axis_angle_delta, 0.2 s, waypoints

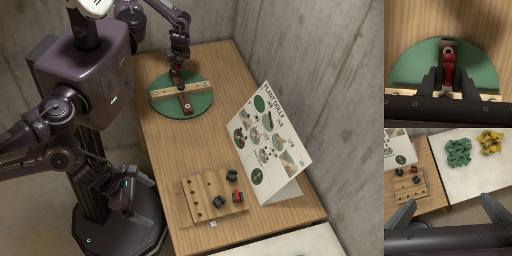R 390 -312 445, 60 24 -76, 40 -91 3, 110. L 108 537 123, -14 19 -97, 79 61 0, 37. Base. Camera 650 -731 1393, -21 58 -79, 93 37 3

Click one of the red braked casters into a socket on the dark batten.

right position: 0.0 0.0 0.0
left position: -0.6 0.7 -0.3; gripper: 2.8
base: 0.0 0.0 0.0
